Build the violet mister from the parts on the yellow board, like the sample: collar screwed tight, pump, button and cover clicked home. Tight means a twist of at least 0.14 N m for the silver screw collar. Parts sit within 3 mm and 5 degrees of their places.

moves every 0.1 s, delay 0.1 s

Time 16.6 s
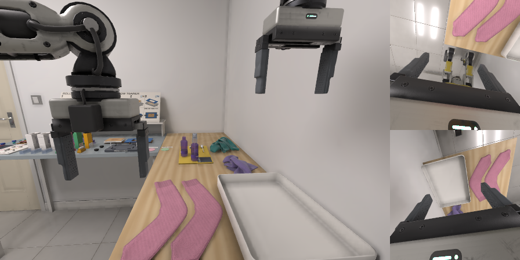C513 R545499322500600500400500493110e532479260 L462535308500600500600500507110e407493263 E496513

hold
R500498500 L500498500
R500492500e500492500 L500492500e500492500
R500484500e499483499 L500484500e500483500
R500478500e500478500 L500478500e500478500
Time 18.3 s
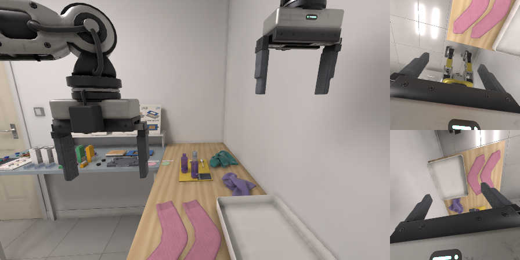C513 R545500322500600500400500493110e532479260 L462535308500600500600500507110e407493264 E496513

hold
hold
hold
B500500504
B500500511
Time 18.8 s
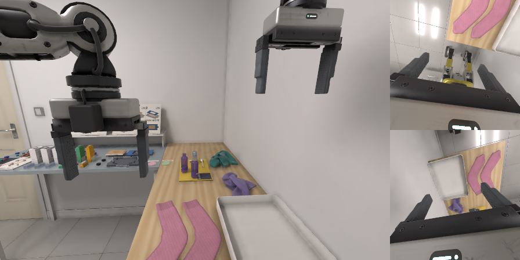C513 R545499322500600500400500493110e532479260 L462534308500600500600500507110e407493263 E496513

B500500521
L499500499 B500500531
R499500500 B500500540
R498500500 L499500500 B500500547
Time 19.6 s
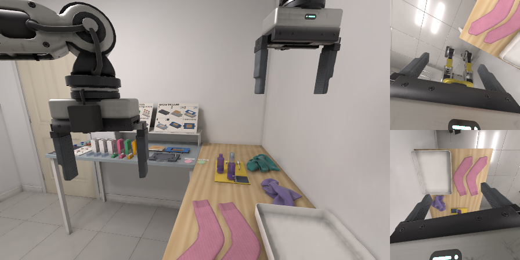C513 R544500322500600500400500493110e533479259 L461535308500600500600500507110e408493266 E496513

R500499500 L499500499 B500500576
B500500579
B500500581
R499500500 L500499500 B500500581
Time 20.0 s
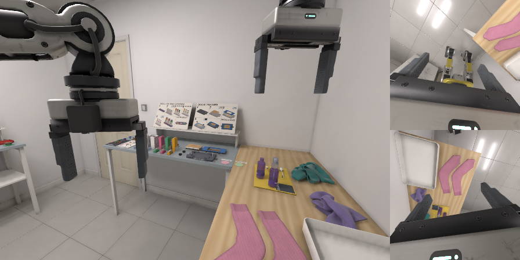C513 R544499322500600500400500493110e532479260 L461535308500600500600500507110e406493263 E496513

B500500580
R500500500 B500500578
B500500575
B500500571
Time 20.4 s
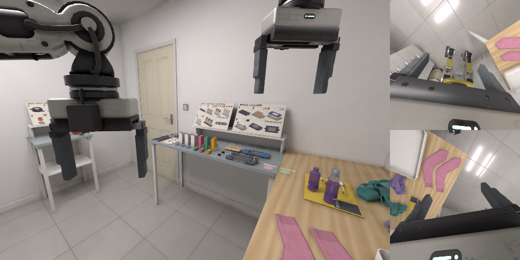C513 R544499322500600500400500493110e532479260 L461534308500600500600500507110e406493263 E496513

B500500566
B500500559
L501500500 B500500552
R501500500 B500500544
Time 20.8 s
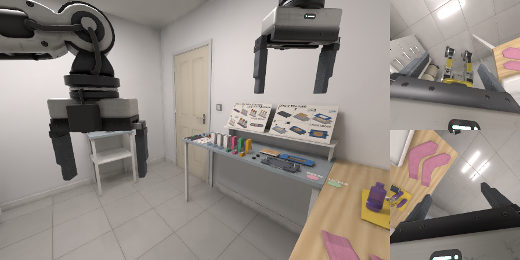C513 R544499322500600500400500493110e533479259 L461534308500600500600500507110e407493265 E496513

B500500536
B500500527
R501500500 B500500518
R502500499 L501500501 B500500508
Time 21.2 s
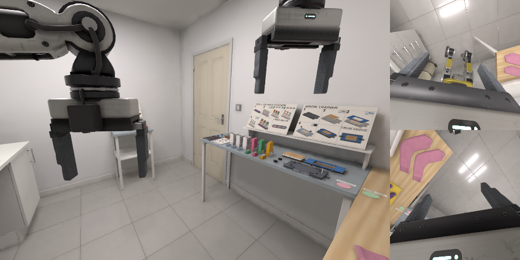C513 R544499322500600500400500493110e532479260 L461534308500600500600500507110e406493263 E496513

B502500506
L501500500 B505500513
B510500526
R498500502 B515501538
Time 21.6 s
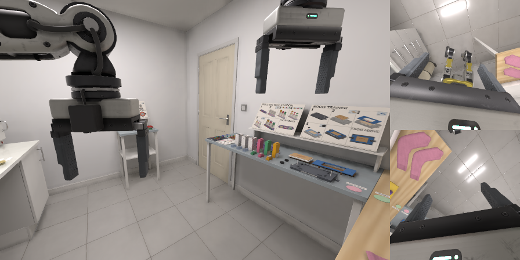C513 R545499322500600500400500493110e532479259 L462534308500600500600500507110e407493264 E496513

R498500502 B519501548
B521501557
R499500500 L499500500 B524501564
B527502570
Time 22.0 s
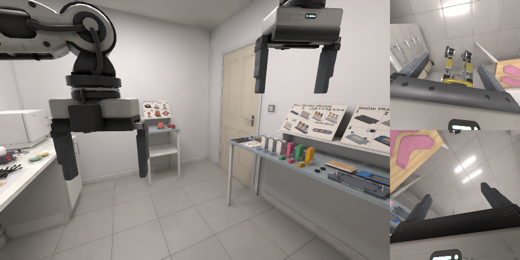C513 R545499322500600500400500493110e533479258 L462534308500600500600500507110e408493264 E496513

B529502575
B529502577
L499500499 B529502577
B529502576
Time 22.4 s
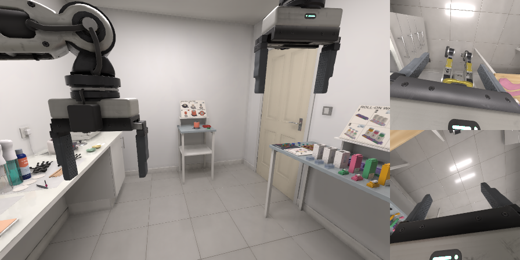C513 R544499322500600500400500493110e532479260 L461534308500600500600500507110e406493263 E496513

R499500500 B528502573
B525502567
B522501560
B520501552
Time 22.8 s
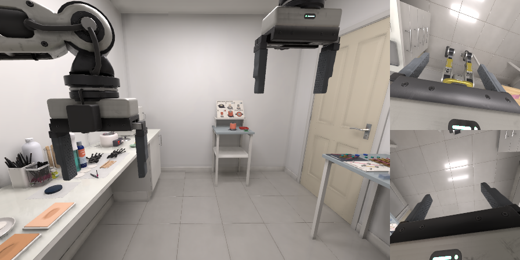C513 R544499322500600500400500493110e532479260 L461535308500600500600500507110e406493263 E496513

R501500499 L501500500 B516501543
R501500500 L501500501 B512501532
B508500521
R502499498
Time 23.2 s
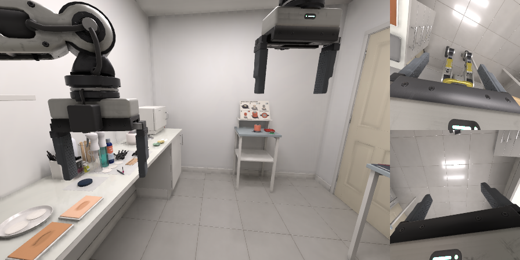C513 R544499322500600500400500493110e532479259 L461535308500600500600500507110e407493263 E496513

L502500500 B502500500
B503500494
B506500491
B509500487
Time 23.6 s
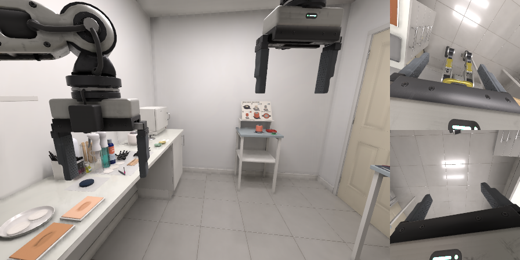C513 R545499322500600500400500493110e532479260 L462534308500600500600500507110e407493264 E496513

B512500483
B514499480
R501501500 B516499476
B519500472
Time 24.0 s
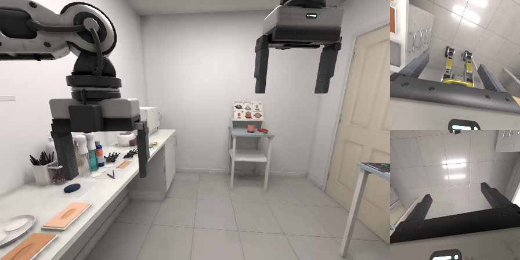C513 R545499322500600500400500493110e532479259 L462535308500600500600500507110e406493262 E496513

B522500468
L500500501 B524499464
B526499461
B529499457
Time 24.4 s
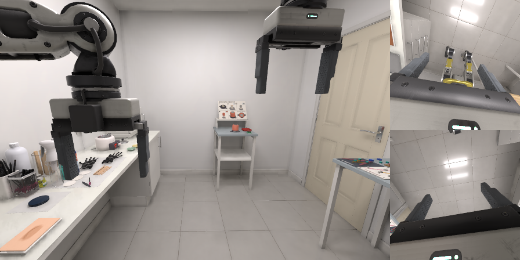C513 R545499322500600500400500493110e532479260 L462534308500600500600500507110e407493264 E496513

B531499454
R500500501 B533498451
B535498448
L501500500 B537498444
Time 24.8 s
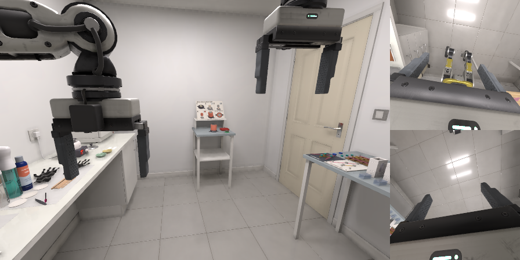C513 R545499322500600500400500493110e532479260 L462534308500600500600500507110e407493264 E496513

B540498441
B542498438
B543497436
R501500500 B544497433
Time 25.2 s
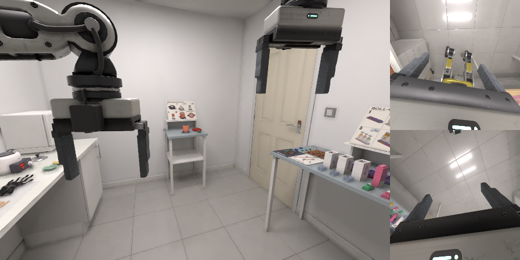C513 R545499322500600500400500493110e532479260 L462535308500600500600500507110e407493264 E496513

B546497431
B548497428
B550497426
B551497424
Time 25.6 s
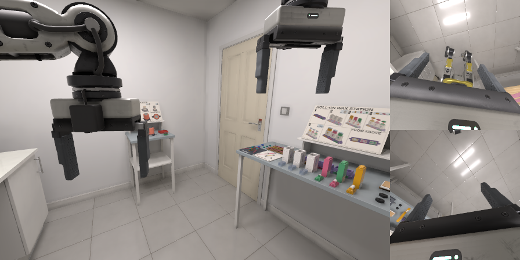C513 R545499322500600500400500493110e532479260 L462535308500600500600500507110e407493264 E496513

L501500500 B552496423
B553496421
B555496419
B556496417
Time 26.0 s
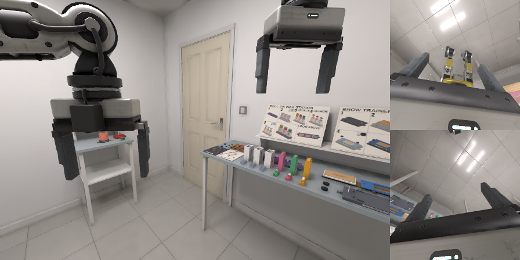C513 R545499322500600500400500493110e532479260 L462534308500600500600500507110e407493264 E496513

B556496416
B556495415
R501500499 B557495414
B558495414
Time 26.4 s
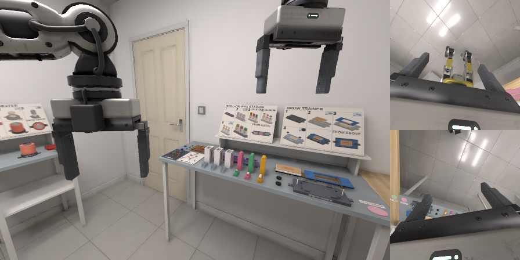C513 R545499322500600500400500493110e531479258 L462535308500600500600500507110e406493258 E496513

B559496413
B559496412
R501500500 L501500500 B559495412
B558495413
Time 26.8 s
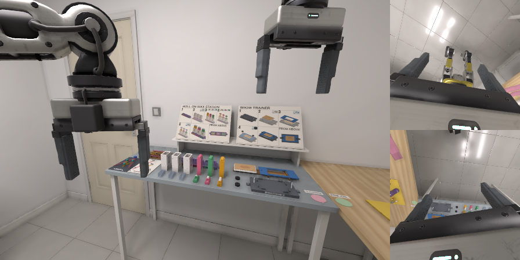C513 R545499322500600500400500493110e532479260 L462535308500600500600500507110e407493264 E496513

B558495413
B558496413
B558496413
B558495414
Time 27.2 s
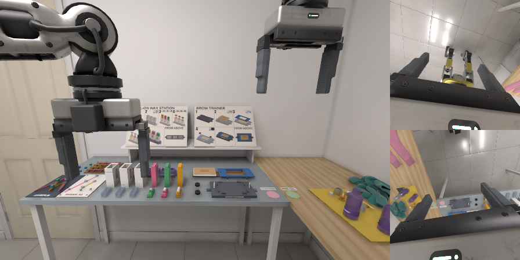C513 R545499322500600500400500493110e532479260 L462535308500600500600500507110e407493264 E496513

B557495415
B557496416
B556496417
B555496418
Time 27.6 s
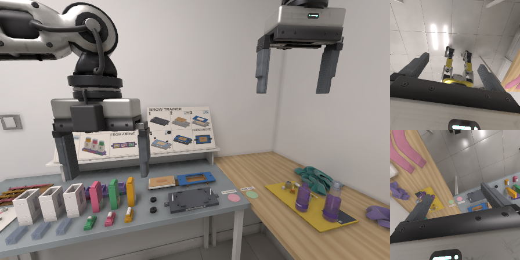C513 R545499322500600500400500493110e532479260 L462535308500600500600500507110e407493264 E496513

B553496420
B552496422
B551496423
B550497425
